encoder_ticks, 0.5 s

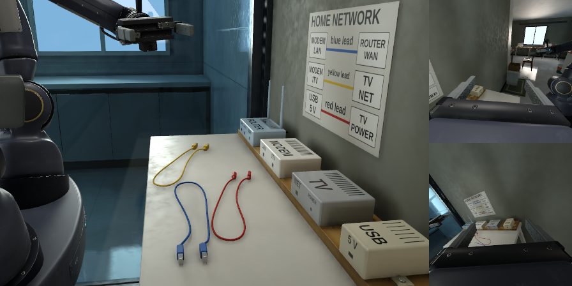R joints 11 -33 -63 109 49 89 87, 200 -442 364, 91 41 -8, 37 -88 -30, 110. L joints 13 -8 0 122 69 79 58, 347 108 374, 24 -97 -7, -97 -24 -8, 110. Torso joints 462. Base. Camera 275 -657 372, 22 93 -28, 97 -23 0
2175,1677,1336,3291,2607,3063,3035,110,2199,1959,2048,3435,2835,2945,2713,110,462,0,0,2048

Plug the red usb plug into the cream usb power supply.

2204,1702,1415,3328,2621,3003,3045,70,2202,2021,2052,3354,2728,2947,2743,70,462,0,0,2048
